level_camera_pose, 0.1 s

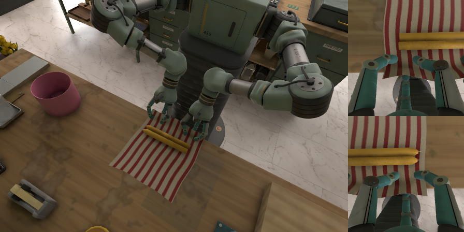R -13 686 445, -24 87 -44, -56 25 79, 38, tips 0 -25 147, 25 14 147, -23 14 147. L 124 684 372, -24 87 -44, -97 -25 3, 39, tips 0 25 146, 25 -15 146, -24 -14 147. Base. Camera 1619, 6 83 55, 100 -7 0
R497671361476587456444525579038t500500500i500500500m500500500 L531671343476587456403475503039t500500500i500500500m500500500 B500500500

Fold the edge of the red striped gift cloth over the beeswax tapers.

R497672362476587456444525579030t500505500i496498500m503497500 L531671344476587456403475503030t500495500i496502500m504503500
